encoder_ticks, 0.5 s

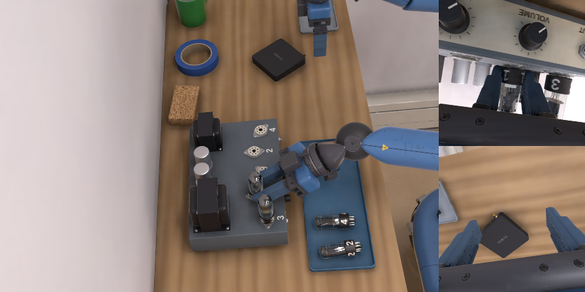R joints 10 15 99 0 -114 -10, 504 -290 118, 0 0 -100, 0 100 0, 94. L joints -18 10 76 -44 -34 52, 669 110 81, 88 12 -45, -14 99 0, 31. Torso joints 723. Camera 635 886 1217, 8 -62 -78, -99 2 -11
2160,2216,3174,2048,754,1936,94,1838,2167,2911,1543,1659,2636,31,723

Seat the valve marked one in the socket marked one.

2159,2215,3179,2048,751,1936,94,1836,2156,2944,1565,1641,2613,0,723
